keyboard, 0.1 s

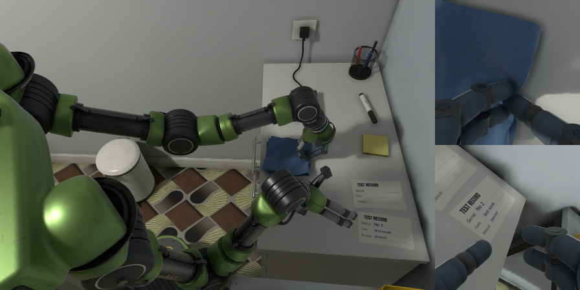R 234 792 340, 80 58 -16, 27 -58 -77, 27, tips 0 -23 145, 12 21 146, -12 21 147. L 196 891 589, -15 99 2, 98 15 -16, 0, tips 0 8 145, 12 -5 147, -12 -5 147. Camera 1480, -9 81 59, 99 11 0

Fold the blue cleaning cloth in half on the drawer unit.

R> x1 L> d5 f1
